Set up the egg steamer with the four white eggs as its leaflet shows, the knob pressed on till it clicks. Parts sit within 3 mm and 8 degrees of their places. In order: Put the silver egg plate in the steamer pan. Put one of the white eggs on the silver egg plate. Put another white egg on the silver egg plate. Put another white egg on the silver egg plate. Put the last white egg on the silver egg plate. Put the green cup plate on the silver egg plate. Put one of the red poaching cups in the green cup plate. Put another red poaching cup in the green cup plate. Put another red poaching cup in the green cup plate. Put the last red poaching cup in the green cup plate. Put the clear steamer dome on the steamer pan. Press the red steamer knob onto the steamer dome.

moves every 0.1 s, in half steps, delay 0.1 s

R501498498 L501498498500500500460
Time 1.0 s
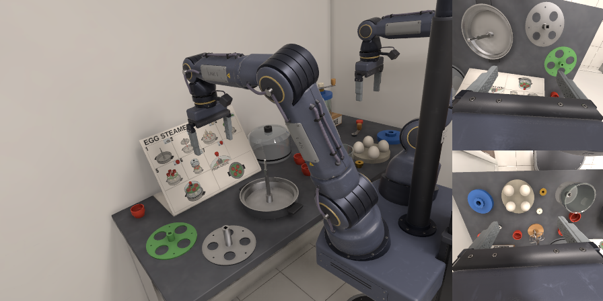C526 R621605531500600500422500438110e671543471 L478600460500600500421500438110e525539397

L500510491502504501460
L500526480505510504460
L499544467508518506500
L498554460512524507500
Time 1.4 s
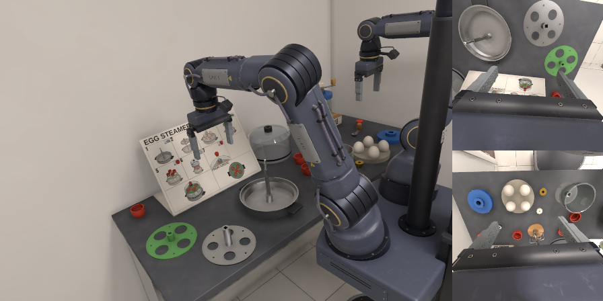C526 R621605531500600500422500438110e671543471 L478605457498600503417500444098e526539393

L497560457514528508460
L499558458516530509461
L500554461516532507500
L498550464517532505500
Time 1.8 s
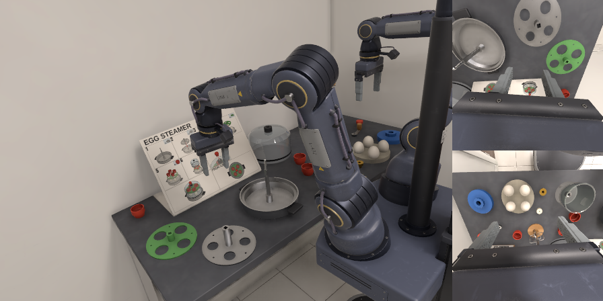C526 R621605531500600500421500438110e671543471 L477618448494599515407500463044e532539384

L499550467517532505500
L499550467517532505500
L499550467518530504500
L499550467519530502500
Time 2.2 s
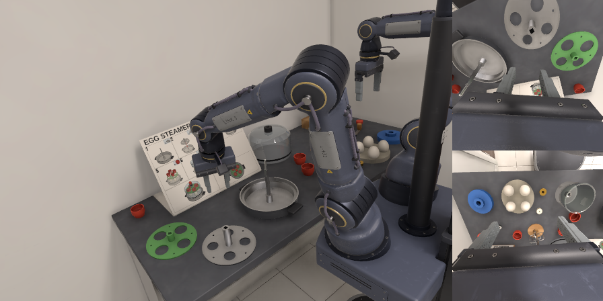C526 R621605531500600500421500438110e671543471 L477629442496596529401500485044e534539381

L500552465517532501500
L500554461517532501500
L500554461517530501500
L500552461515528500500
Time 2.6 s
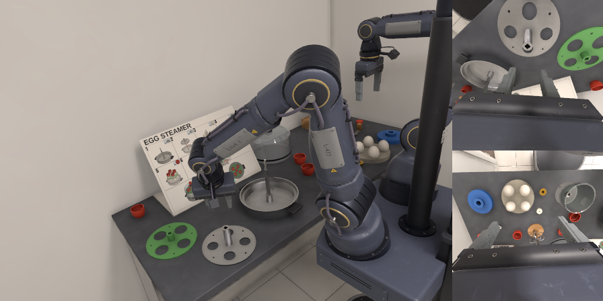C526 R621605531500600500421500438110e671543471 L477640434503591541400500507044e531539384

L500546470512522499500
L502540481509516500500
L502528490504510500500
R503500499
